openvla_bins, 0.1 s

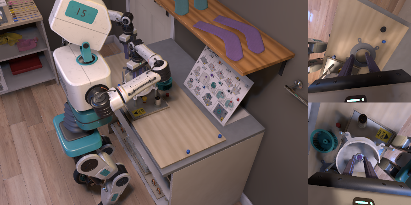R -92 -119 1895, 0 72 69, -70 49 -52, 33. L -157 -306 2055, 0 72 69, 51 -59 62, 45. Base. Camera 2142, 0 -72 -69

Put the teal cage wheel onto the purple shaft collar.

129 117 116 128 128 128 65 132 126 122 128 129 129 90 128 128 128
